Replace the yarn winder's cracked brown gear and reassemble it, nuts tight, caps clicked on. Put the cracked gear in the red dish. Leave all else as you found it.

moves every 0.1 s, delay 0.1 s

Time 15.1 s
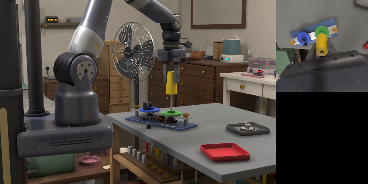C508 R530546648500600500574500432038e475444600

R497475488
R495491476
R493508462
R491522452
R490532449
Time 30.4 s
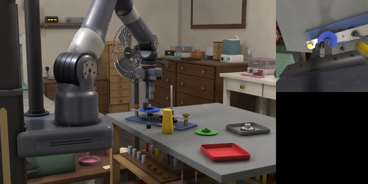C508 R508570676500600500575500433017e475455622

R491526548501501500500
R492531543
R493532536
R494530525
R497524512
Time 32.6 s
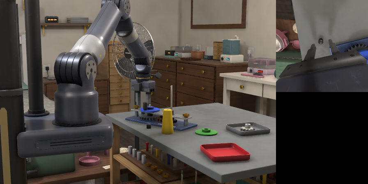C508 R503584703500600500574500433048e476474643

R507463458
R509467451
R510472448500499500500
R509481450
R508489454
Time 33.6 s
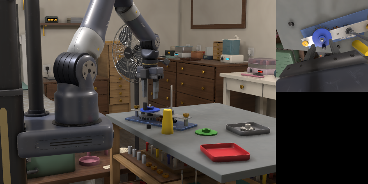C508 R510567668500600500575500433048e475451616

hold
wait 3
R499503499500499500500
R499508499
R500514499500500500500
R500519499
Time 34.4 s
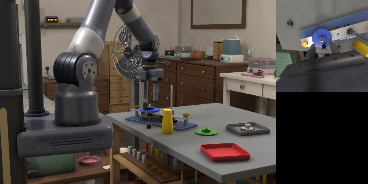C508 R510570668500600500575500434048e475452617

R499520499
R499518499
R500511499
hold
hold
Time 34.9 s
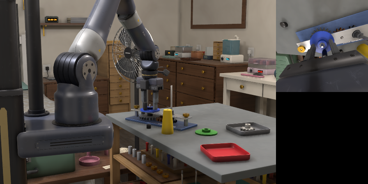C508 R509579668500600500575500434048e478456622

R500498499500500500460
R500499499500500500460
R500499499500500500460
R499499499500500500464
hold
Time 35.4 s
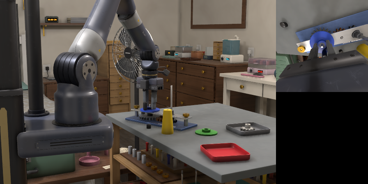C508 R510579668500600500575500434029e478456622

R500499499
hold
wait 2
R500493499
R500486499500501500500
R499478499
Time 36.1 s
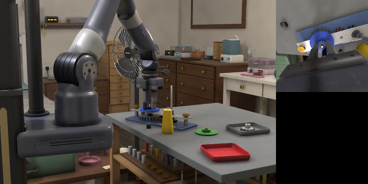C508 R510578668500600500575500434028e478455621

R501473500
R507474507
R516480515
R527492526
R536503535
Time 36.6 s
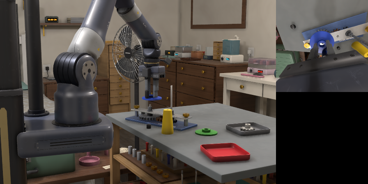C508 R513566671500600500574500433028e476452618

R539513538
R539517537
R539521537501501499500
R537525536
R534530533
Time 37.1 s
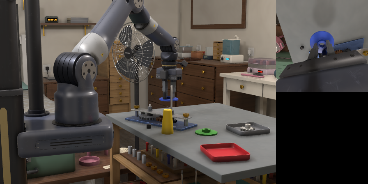C508 R533573691499600499574500433028e490471633

R529532528
R519530518
R509525508
R503517503
R500509500
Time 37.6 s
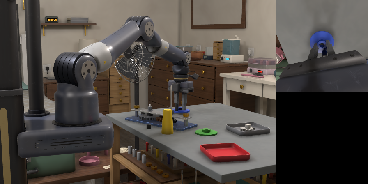C508 R546589704500600499574500433028e499496642

R499504499
hold
hold
R499500499
R499499499500500500519
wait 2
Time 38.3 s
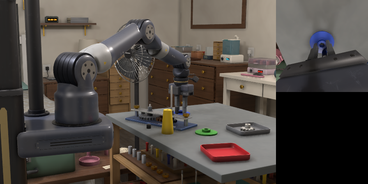C508 R547591704500600500574500433030e499497643

hold
hold
hold
hold
R500492499
R498484498501502500492
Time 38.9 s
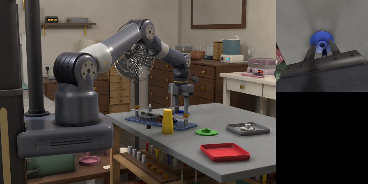C508 R546591704500600500574500433047e499497643

R490474494501511500500
R480468490500522500500
R470469486500534500500
R464476483500543500500
R460481481500546500500
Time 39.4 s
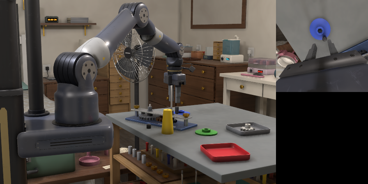C508 R537577700500600500542500409039e493482639

R459484480500548501500
R458486480500548501500
R458489480500547500500
R457492480500547500500
R457495479500547501500
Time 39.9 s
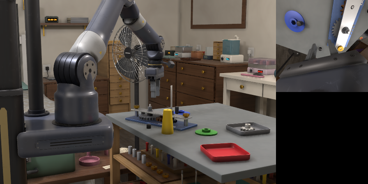C508 R514570689501600500455500411039e480463630

R458500480500545501500
R463506482500539500500
R475511488500525500500
R487511493500511501500
R496507497500503501500
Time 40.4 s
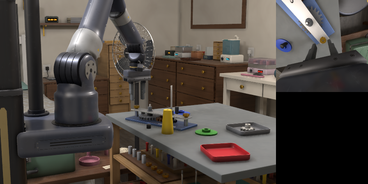C508 R496572681500600500410500457039e470455625

hold
R500500499
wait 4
R500507499
R501515499
R501515499
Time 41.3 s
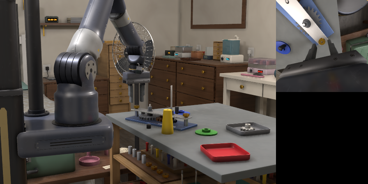C508 R495575681500600500409500458039e470456626

R500511499
hold
R500501499
hold
R500500499500500500460
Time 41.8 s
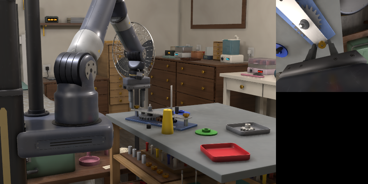C508 R496580681500600500409500458039e472458629

hold
hold
hold
hold
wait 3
R500499499501476499500
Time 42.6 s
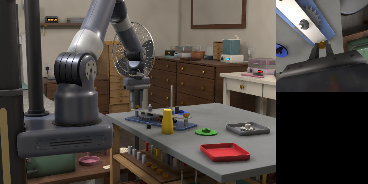C508 R496580681500600500409500458023e472458629

R500499499501452499500
R500499499500444499500
R500499499500443499500
R500499499500442499500
R500499499500443499500
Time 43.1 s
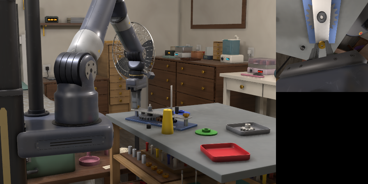C508 R496580681500600500466500406023e472458629

R500499499500444499500
R500499499500442499500
R500499499500442499500
R500499499500442499500
R500499499500443499500
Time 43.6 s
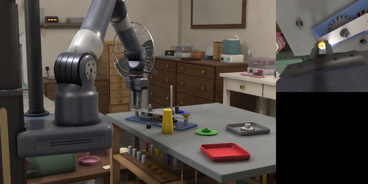C508 R496580681500600500567500426023e472458629

R500499499500443499500
R500499499500443499500
R500499499500442499500
R500499499500443499500
R500499499500442499500
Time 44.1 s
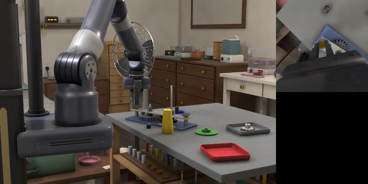C508 R496580681499600500597501524023e472458629

R500499499500443498500
R500499499500443498500
R500499499500443499500
R500499499500442499500
R500499499500443499500
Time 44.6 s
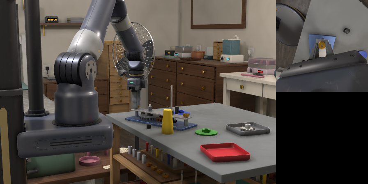C508 R495580681500600500524500597023e472458629

R500499499500443499500
R500499499500442499500
R500499499500446499500
R500499499500466500500
R500499499500488500500
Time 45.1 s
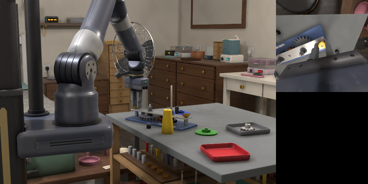C508 R496580681500600500427500569023e472458629

hold
hold
R500499499500500500510
hold
hold
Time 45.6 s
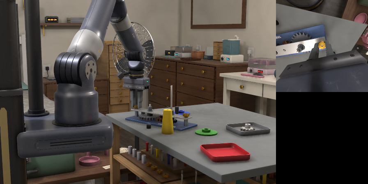C508 R496580681500600500420500560028e472458629

hold
R500499499500504500500
R500499499500524500500
R500499499501545500500
R499499500501553500500
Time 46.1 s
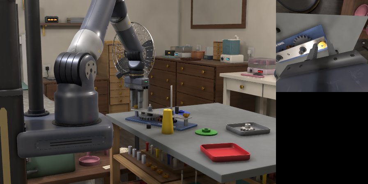C508 R496580681500600500438500578033e472458629

R499500499500555500500
R500500499500556500500
R500499499500556501500
R500499499501557501500
R500499499500555500500
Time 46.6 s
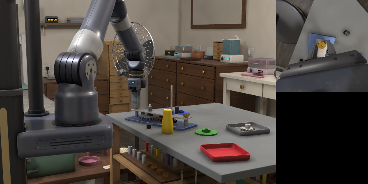C508 R495580681500600500537500593033e472458629

R500499499500555500500
R500500499500556500500
R500500499501556500500
R500499499501556500500
R499499499500556501500
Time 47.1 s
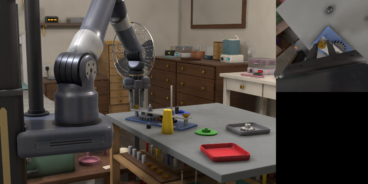C508 R496580681501600501599499515033e471458629

R500499499500557501500
R500499499501555500500
R500499499501556500500
R500500499500555501500
R500500500500555501500
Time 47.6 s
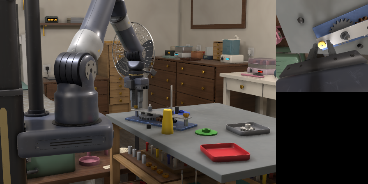C508 R496580681500600500561500421033e471458629

R500499500501556500500
R499499499501556500500
R499499498500556500500
R500499499500556500500
R500499500501556500500
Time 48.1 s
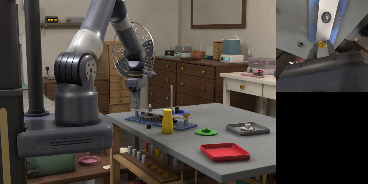C508 R495580681500600500461500408033e471458629

R500500499501556500500
R500500499501557501500
R500499499500552501467
R500499499500533500500
hold
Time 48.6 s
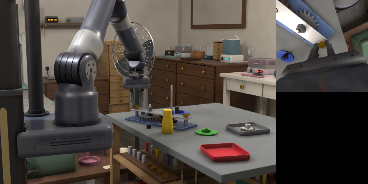C508 R496580681500600500401500483024e472458629

hold
R500500499500496500500
R500499499500477500500
R500499499500455500500
R500499499500445499500
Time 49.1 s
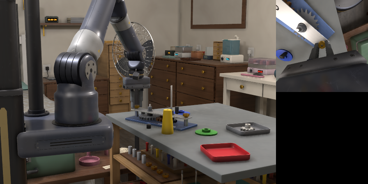C508 R496580681500600500407500464023e472458629

R500499499500444499500
R500499499500444499500
R500499499500444499500
R500499499500444499500
R500499499500444499500
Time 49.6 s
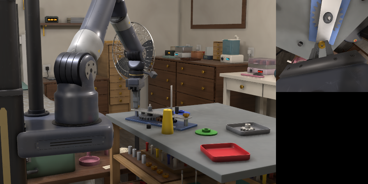C508 R496580681500600500486500401023e472458629

R500499499500444499500
R500499499500443499500
R500499499500444499500
R500499499500444499500
R500499499500444499500
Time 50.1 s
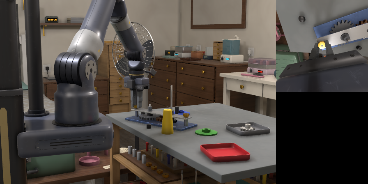C508 R496580681500600500579500439023e472458629

R500499499500444499500
R500499499500444499500
R500499499500445499500
R500499499500445499500
R500499499500444499500
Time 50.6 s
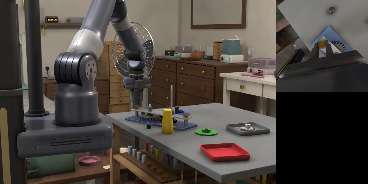C508 R496580681499600500592501539023e472458629

R500499499500443498500
R500499499501443498500
R500499499501444499500
R500499499500445499500
R500499499500445499500
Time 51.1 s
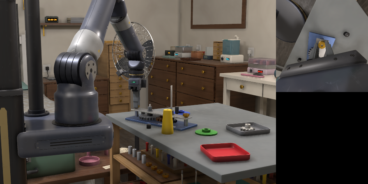C508 R496580681500600500511500599023e472458629

R500499499500444500500
R500499499500444500500
R500499499500448499500
R500499499500467499500
hold
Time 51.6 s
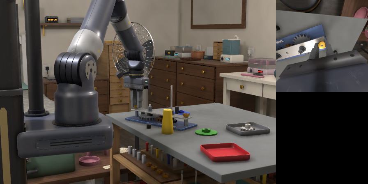C508 R496580681500600500423500564023e472458629

hold
R500500499500500500500
hold
hold
R500500499500500500510
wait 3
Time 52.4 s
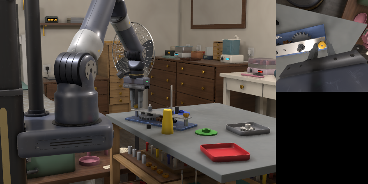C508 R496580681500600500420500560033e472458629

R499499499500504500500
R500499499500524500500
R500499499501544500500
R500499499501553500500
R500499499500556500500
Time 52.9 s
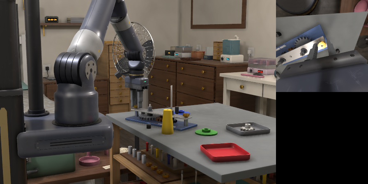C508 R496580681500600500445500584033e472458629

R500499500500556500500
R500499500500557501500
R500499499501556501500
R500500499501556500500
R499500499500555500500
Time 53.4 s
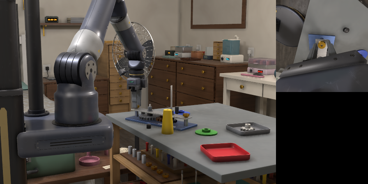C508 R496580681500600501547500588033e472458629

R499499499500556501500
R500499499500556501500
R500499499500556500500
R500499499500556500500
R500499499501556500500
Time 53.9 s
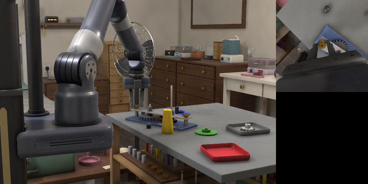C508 R496580681500600500600500504033e472458629

R500500499501556500500
R500500499500555501500
R500499499500556501500
R500499499501557500500
R499499499501556500500
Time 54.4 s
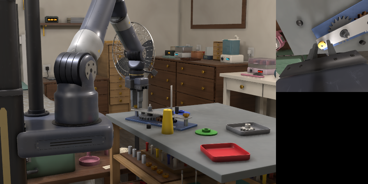C508 R496580681500600500552500414033e472458629

R500499499500555500500
R500499499500555500500
R500500499501556500500
R500500499501556501500
R500499499501555501500
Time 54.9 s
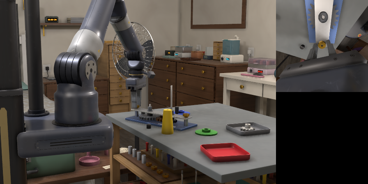C508 R496580681501600500451501413033e471458629

R500499499500556500500
R499499499500552500467
R499499500500533500500
R500499499500512500500
hold
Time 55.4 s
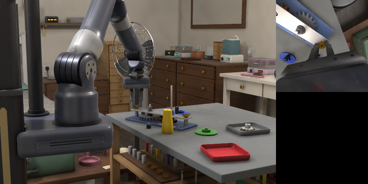C508 R496580681500600500401500485024e471458629

R500499499500496500500
R500499499500476500500
R500499499500455500500
R500499499500446500500
R500499499500444500500
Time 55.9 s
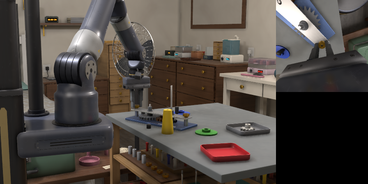C508 R496580681500600500411500454023e472458629

R500499499500444499500
R500499499500445499500
R500499499500445499500
R500499499500445499500
R500499499500444499500
